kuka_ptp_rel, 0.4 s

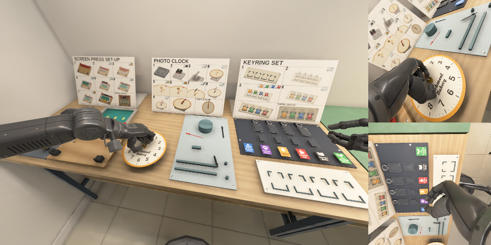R joints 95 79 -61 100 -76 93 -26, 498 -378 973, 56 67 -50, -32 -38 -87, 10, tips 15 35 124, 23 59 125, 6 59 125, -10 41 66, -22 39 60. L joints 130 74 -124 126 82 -44 19, 449 242 841, 1 -2 -100, -81 59 -2, 12, tips 17 -27 106, 17 -67 108, 7 -43 74, -10 -40 66, -21 -39 60. Torso joints 169. Base. Head 10 32. Camera 173 15 1254, 72 15 -67, 17 -99 -3

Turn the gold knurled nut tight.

R: PTP_REL {A1 1.67, A2 0.16, A3 -1.89, A4 -0.04, A5 0.31, A6 -0.31, A7 -0.10}
R: GRIP(9.2)
L: PTP_REL {A1 -8.13, A2 -7.72, A3 9.25, A4 7.80, A5 -22.03, A6 -26.61, A7 54.10}
L: GRIP(12.3)
